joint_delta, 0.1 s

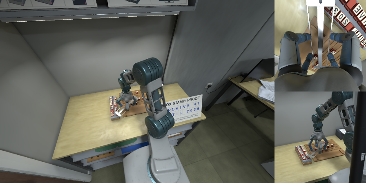R joints 8 -30 19 119 0 41 28, 538 98 72, 0 0 -100, 99 -12 0, 83, tips 0 -50 157, 52 0 157, 0 52 157, -51 0 157. Torso joints 578. Base. Camera 19 143 753, 68 -17 -71, -24 -97 0

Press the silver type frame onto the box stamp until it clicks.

R472473559407500534325485t500520496i468500491m500469491r530500491 B500500500
